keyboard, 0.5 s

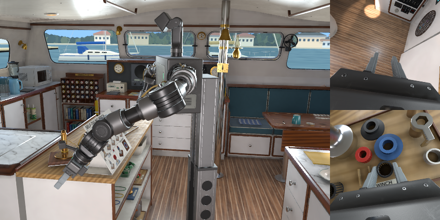R -321 678 2207, -56 79 25, 41 0 91, 43. L -379 516 1009, -64 77 -1, -1 0 100, 37. Camera 707, 0 23 97, 100 -1 0

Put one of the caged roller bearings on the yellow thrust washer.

R> r12 x13
